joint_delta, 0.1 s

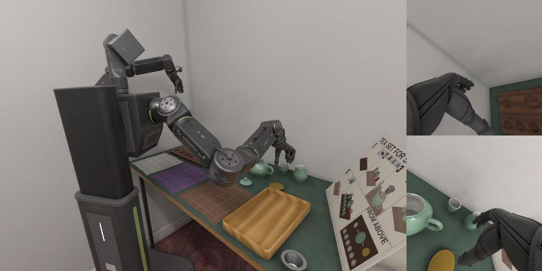R joints -45 44 62 109 48 -71 22, 266 -637 116, 0 0 -100, 71 -71 -1, 68, tips 13 0 105, 20 80 106, 5 80 105, -8 33 55, -18 33 49. L joints 126 12 -99 76 91 -81 64, 568 -18 440, 0 0 -100, -100 0 0, 81, tips 13 10 103, 18 -89 104, 3 -90 105, -11 -90 102, -24 -88 86. Torso joints 688. Base. Camera -581 -550 483, 91 31 -27, 30 -95 -6

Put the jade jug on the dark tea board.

R523572464383535555463498t500503500i500500500m500497500r500501500l500500500 L501499501498501499498500 T499 B500500500
